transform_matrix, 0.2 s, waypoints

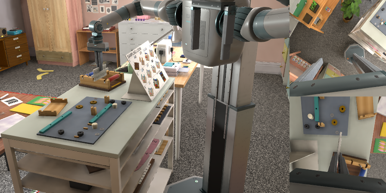R 397 -618 169, 0 0 -100, 62 -78 0, 6. L 384 419 496, 0 0 -100, 0 -100 0, 128. Base. Camera 924 1087 698, -41 -83 -38, -89 45 -2
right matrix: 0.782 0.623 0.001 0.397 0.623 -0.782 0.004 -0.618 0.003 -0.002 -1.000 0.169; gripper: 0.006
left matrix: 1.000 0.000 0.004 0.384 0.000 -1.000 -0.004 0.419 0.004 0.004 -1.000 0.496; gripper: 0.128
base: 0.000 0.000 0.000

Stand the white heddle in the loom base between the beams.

right matrix: 0.798 0.602 0.000 0.370 0.602 -0.798 0.004 -0.691 0.002 -0.003 -1.000 0.179; gripper: 0.000
left matrix: 1.000 0.000 0.004 0.384 0.000 -1.000 -0.003 0.419 0.004 0.003 -1.000 0.495
